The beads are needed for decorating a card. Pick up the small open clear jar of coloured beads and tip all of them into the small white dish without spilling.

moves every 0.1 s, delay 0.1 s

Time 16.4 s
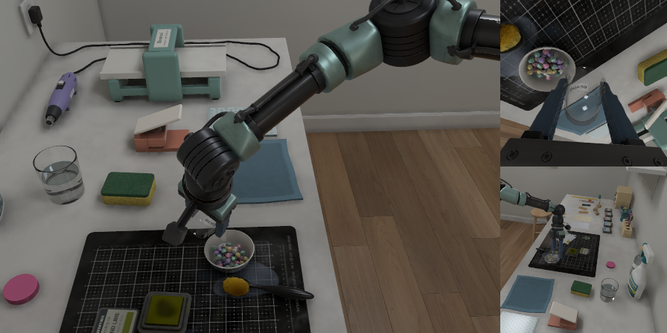C541 R480653391489591540421467552047e549567397

R480501495487504512500e509505510
R479500495487503512500
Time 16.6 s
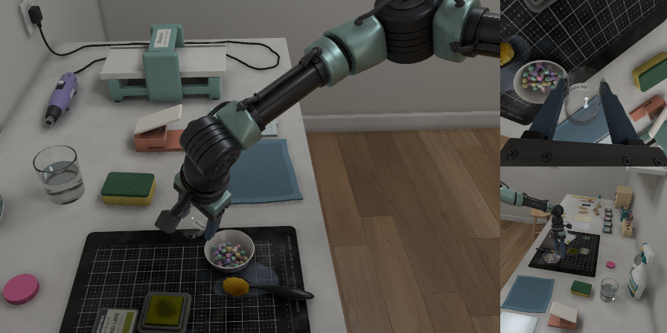C541 R476653390482593531426466558047e551567399

R478499495487503513500
R478500495487504513500
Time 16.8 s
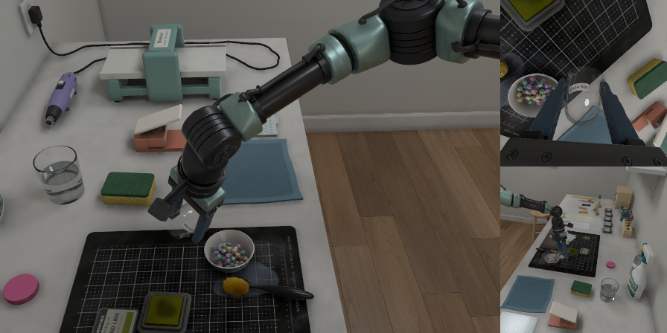C541 R471653389473594522430465563047e553568402

R478500495487504512500
R478499494487503512500
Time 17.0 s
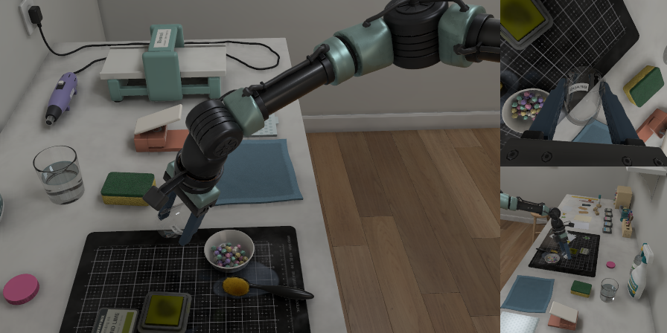C541 R466653388465593514436466569047e556571403

R478499494488503512500e507511503
R478499495488504513500e506512502
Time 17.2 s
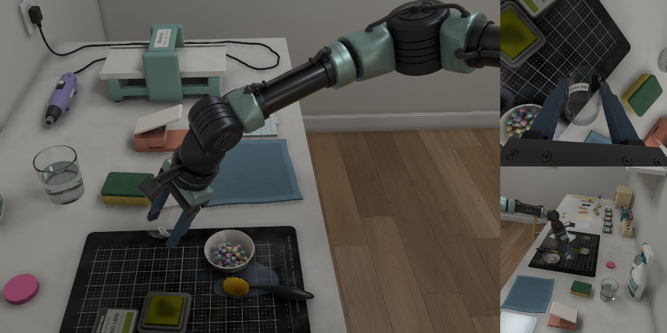C541 R461653387457590506441467574047e557574404

R478498495487504513500e509515502
R479498495487503512500e507516500
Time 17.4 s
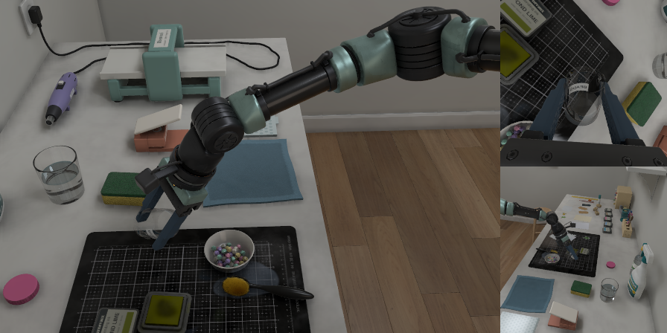C541 R456652386449586499446469579047e559577405

R480498496487503512500e506518498
R481498496487504513500e508518498
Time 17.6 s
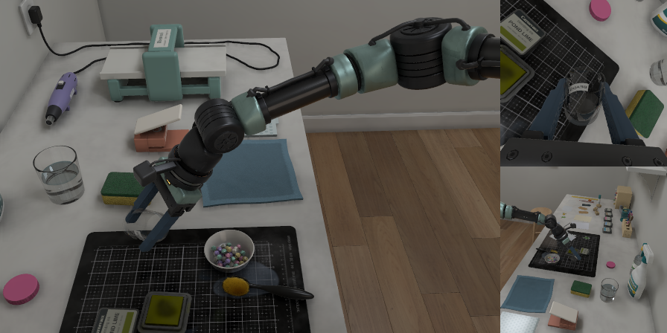C541 R451652384441580492451472583047e560580404

R482499496487504513500
R482501496487503512500
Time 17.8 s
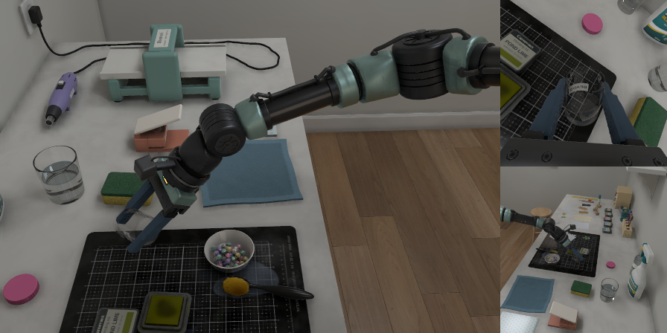C541 R447652383433573486456477587047e561585404

R483502496487503512500
R485503496487503513500
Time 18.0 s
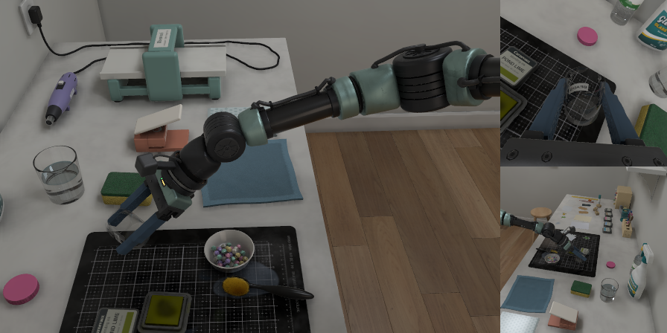C541 R443652383427565480460482590047e562589402

R487503497487504513500
R489504498488504512500
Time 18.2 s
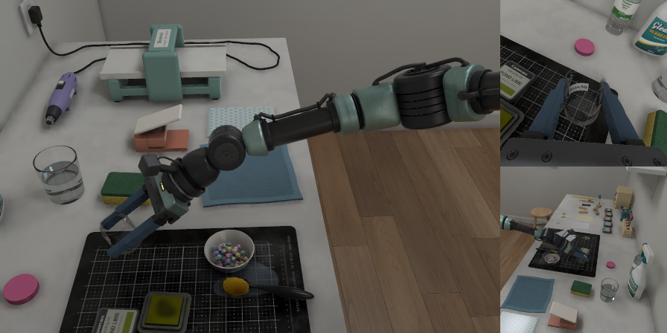C541 R440653382420555476464488592047e563595399

R490505498489503511500
R493508499490503510500
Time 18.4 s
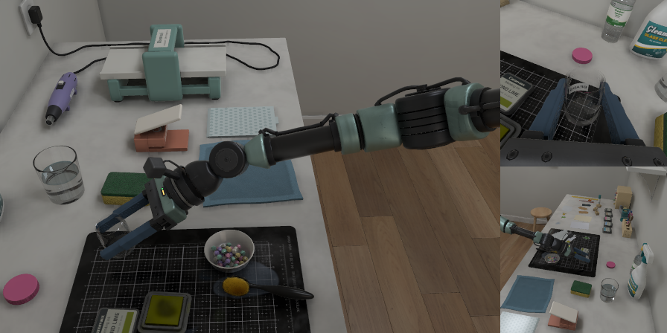C541 R438654381415546474468494594047e564601394

R496510499492502508500
R498511500496501505500
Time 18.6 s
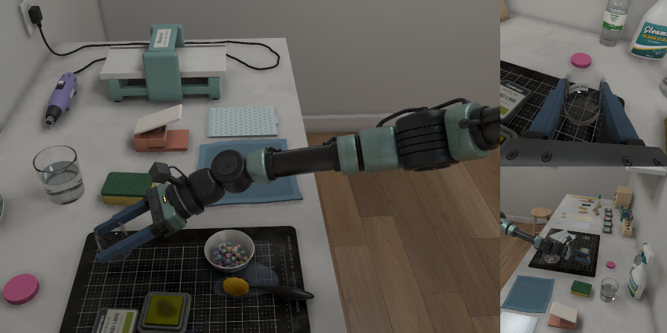C541 R436656381412538472470499595047e563606388

R499511500
R499510500
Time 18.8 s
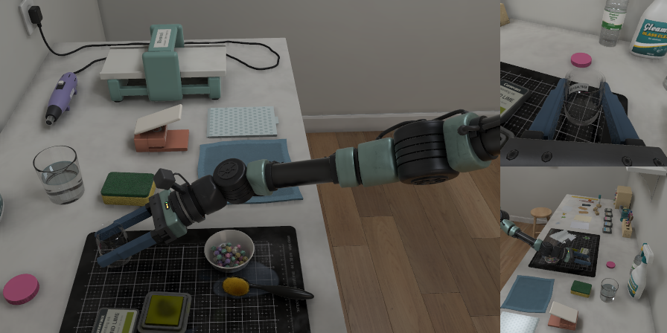C541 R436658381410534472470501595047e562608383

R500508500
hold
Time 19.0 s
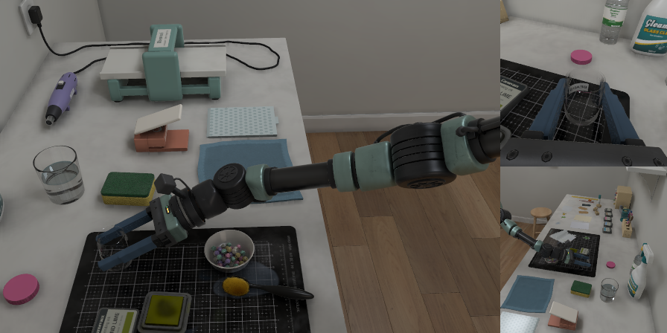C541 R436661381410534472470500595047e560608381

hold
hold
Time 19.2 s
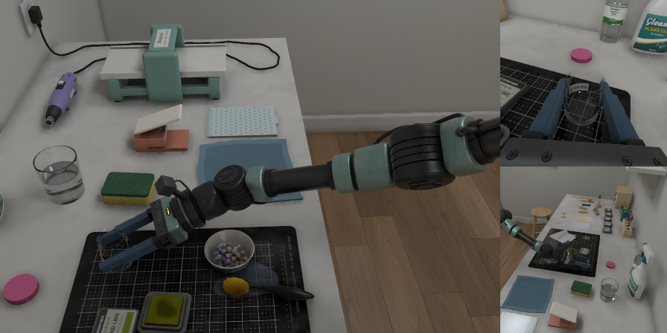C541 R436661381410534472470500595047e559608381

R500500500500500500527
hold
hold
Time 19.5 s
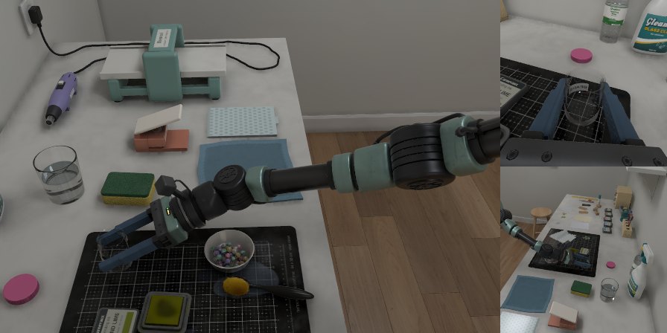C541 R436661381410534472470500595049e559608381

hold
hold
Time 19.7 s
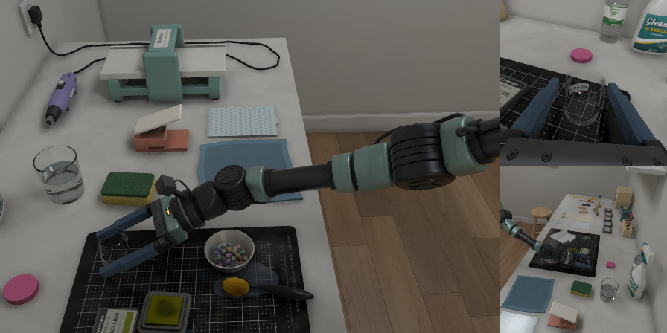C541 R436661381410534472470500595074e559608381

hold
R502497501
R506490503
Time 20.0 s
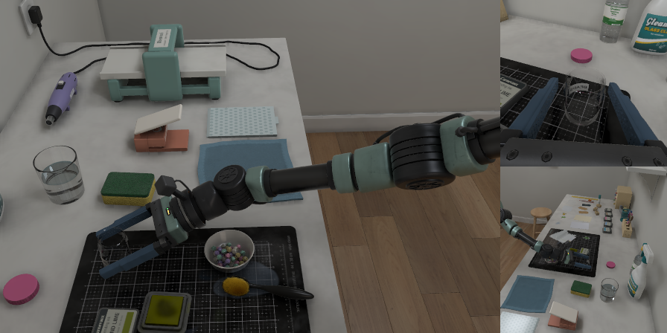C541 R436661381410534472470500595074e559608381

R511483504
R515475504e530504528
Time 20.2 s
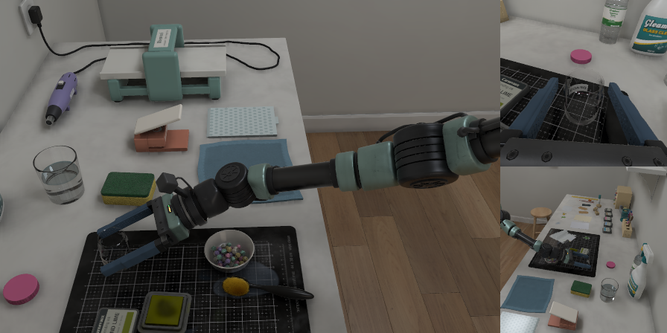C541 R437659382410534472470500596074e562609383

R516469504e529496533
R516464505e526488534
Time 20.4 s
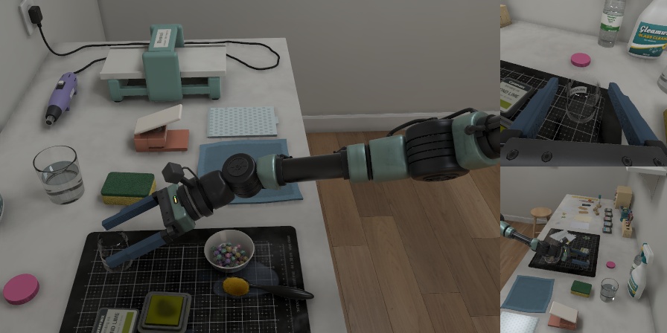C541 R440654383410534472470500596074e569610389

R515464503e521484530
R511469502e515483524
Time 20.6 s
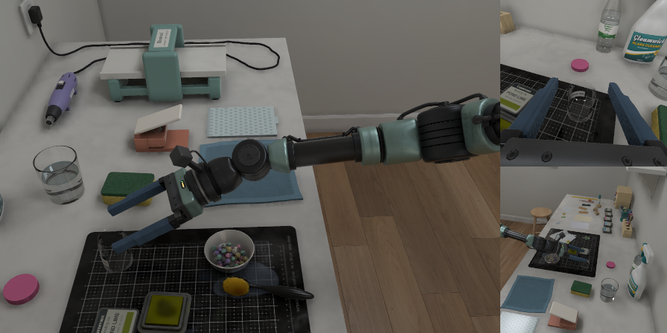C541 R444646384410534473471500596074e575608397

R507476500e509486517
R504482500e506489512
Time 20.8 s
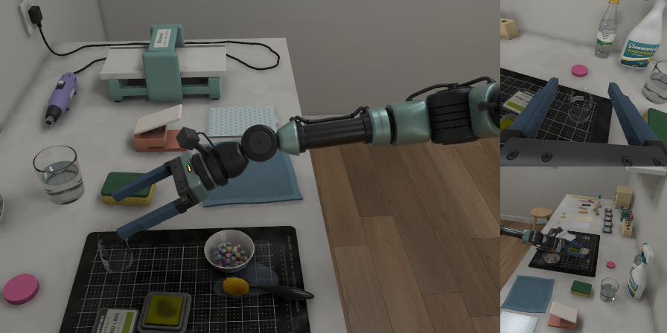C541 R447639385410534472470500596074e578604403

R502488500
R501495500
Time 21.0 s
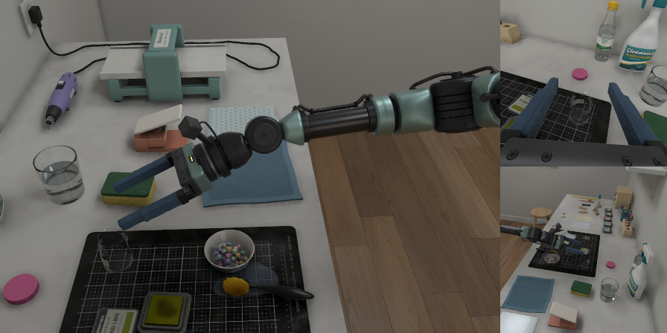C541 R448635385410534472471500596074e579601405

hold
hold
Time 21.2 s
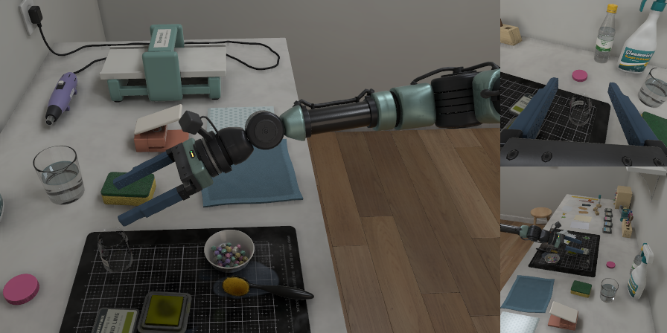C541 R448634385410534472470500595074e580601406

hold
hold
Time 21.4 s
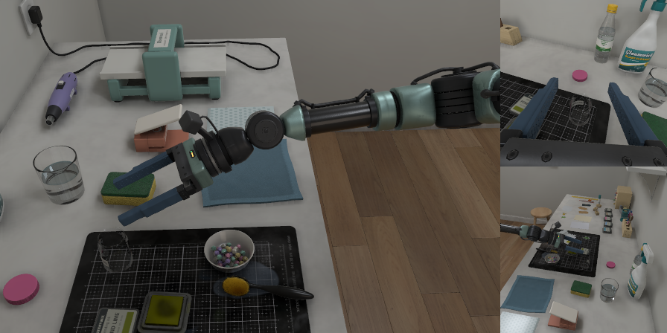C541 R448634385410534472470500595074e580601406

hold
hold
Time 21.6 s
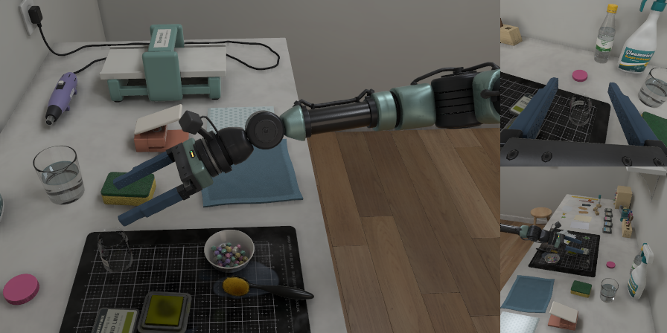C541 R448634385410534472470500595074e580601406

hold
hold
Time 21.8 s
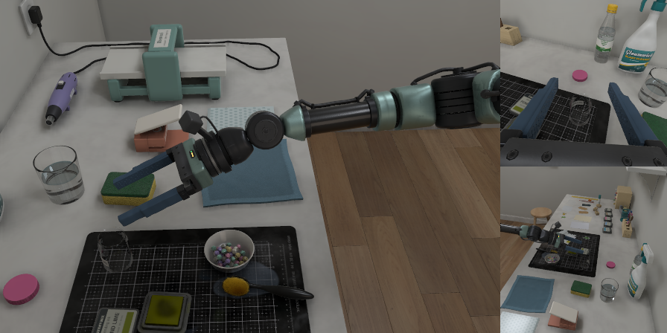C541 R448634385410534472470500595074e580601406

hold
hold
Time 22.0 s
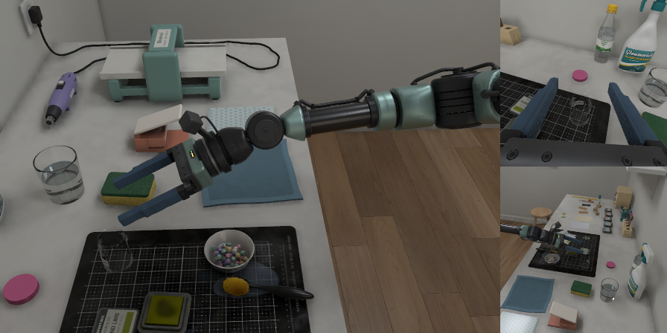C541 R448634385410534472470500595074e580601406

done
